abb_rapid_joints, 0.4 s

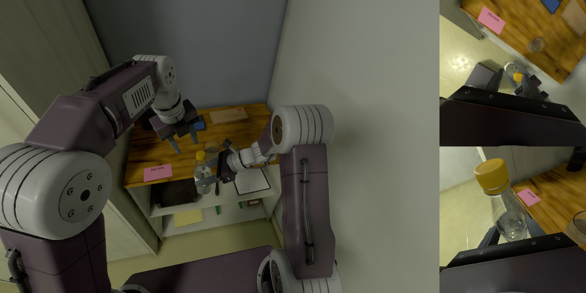R joints 7 36 119 80 54 31, 446 -23 914, 21 78 -59, 96 -27 0, 60. L joints -23 16 79 3 72 -135, 444 9 1092, 19 -13 -97, 36 -91 19, 49. Torso joints 604. Camera 20 -16 1517, 68 -13 -73, -19 -98 0
T_ROB_R: MoveAbsJ [6.9,36.3,118.9,80.2,54.4,30.8], vmax, fine, tool0;
T_ROB_R: g_MoveTo 60.2;
T_ROB_L: MoveAbsJ [-23.5,15.9,79.4,2.5,71.6,-134.9], vmax, fine, tool0;
T_ROB_L: g_MoveTo 48.8;
Set_torso [604.2];

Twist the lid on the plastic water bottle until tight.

T_ROB_R: MoveAbsJ [2.5,46.9,94.6,74.6,55.0,47.5], vmax, fine, tool0;
T_ROB_R: g_MoveTo 50.9;
T_ROB_L: MoveAbsJ [-12.6,6.0,93.6,10.6,55.7,-149.0], vmax, fine, tool0;
